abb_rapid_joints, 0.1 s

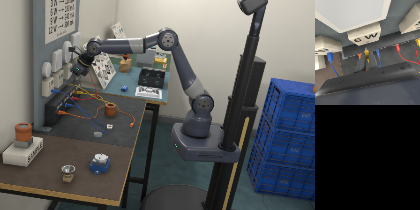R joints 5 41 56 -5 52 9, 717 -68 182, 49 -11 -86, -20 -98 1, 11. Torso joints 403. Base. Camera 595 1465 704, -19 -91 -36, -98 16 13
MoveAbsJ [4.6,41.4,56.4,-5.1,52.0,9.1], vmax, fine, tool0;
g_MoveTo 10.9;
Set_torso [402.9];
Set_base [0.0,0.0,0.0];

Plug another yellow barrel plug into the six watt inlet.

MoveAbsJ [5.0,41.8,55.7,-4.9,52.4,8.6], vmax, fine, tool0;
g_MoveTo 0.0;
Set_base [0.1,0.0,0.0];
